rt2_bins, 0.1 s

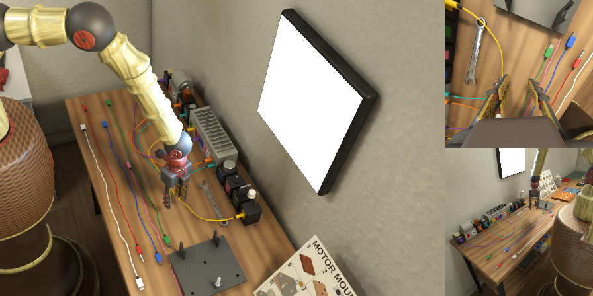R 543 -271 89, 0 1 -100, -92 -39 -1, 46. Base. Camera 199 -1050 1290, 37 57 -73, 90 -42 12

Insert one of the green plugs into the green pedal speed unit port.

0 117 110 126 128 128 111 167 128 128 128
